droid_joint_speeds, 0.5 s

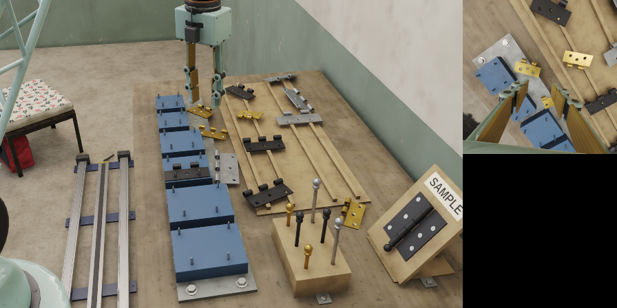R joints 35 37 101 0 43 6, 657 -440 81, -2 1 -100, -65 -76 1, 58. Torso joints 82. Base. Camera -481 -301 659, 82 -15 -56, -18 -98 1

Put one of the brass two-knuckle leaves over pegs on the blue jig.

[-0.07, 0.14, -0.24, 0.00, 0.09, 0.27, 0.67, 0.000, 0.000, 0.000, 0.000]
